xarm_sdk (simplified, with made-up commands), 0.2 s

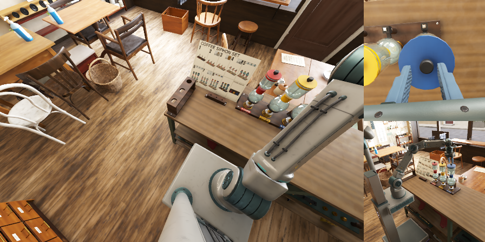R 647 -236 1161, 20 0 -98, 1 -100 1, 36. Base. Camera -22 182 1521, 39 23 -89, 52 -86 0
arm.set_servo_cartesian([647.3, -236.2, 1161.3, 179.6, -11.3, 0.5])
arm.set_gripper_position(275)
base.move(0.0, 0.0, 0.0)

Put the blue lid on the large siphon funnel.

arm.set_servo_cartesian([625.5, -211.5, 1184.1, 179.5, -11.3, 0.6])
